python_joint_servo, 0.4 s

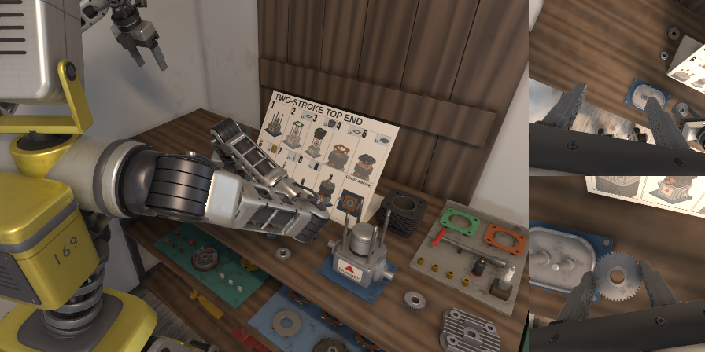R joints 43 37 -49 116 -138 100 54, 449 -158 84, 33 1 -94, 3 -100 0, 56. L joints 104 26 -68 81 -98 104 41, 536 118 386, 37 -8 -93, -21 -98 0, 74. Torso joints 406. Base. Camera -330 -466 679, 79 23 -57, 27 -96 -1
right.servo_j([0.751, 0.638, -0.864, 2.023, -2.403, 1.749, 0.940])
right.gripper.move(0.056)
left.servo_j([1.812, 0.460, -1.178, 1.410, -1.705, 1.810, 0.717])
left.gripper.move(0.074)
torso.move(0.406)
base.move(0.000, 0.000, 0.000)

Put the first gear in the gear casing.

right.servo_j([1.025, 0.452, -1.033, 1.903, -2.257, 1.753, 0.881])
right.gripper.move(0.046)
left.servo_j([1.813, 0.460, -1.177, 1.409, -1.704, 1.810, 0.717])
torso.move(0.405)
